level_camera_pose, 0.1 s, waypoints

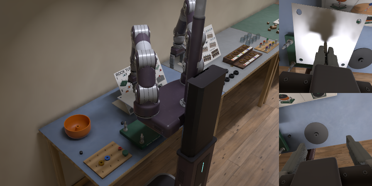R 251 914 1650, 0 100 -1, 70 0 72, 94. L -17 1009 1470, 0 100 0, 75 0 66, 9. Base. Camera 1219, 0 57 82, 100 0 0
R563728662500600499570500572094 L496752618500600500575500566009 B500500500

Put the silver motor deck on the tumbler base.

R563728662500600500570500571094 L496751617500600500575500566000 B434500500
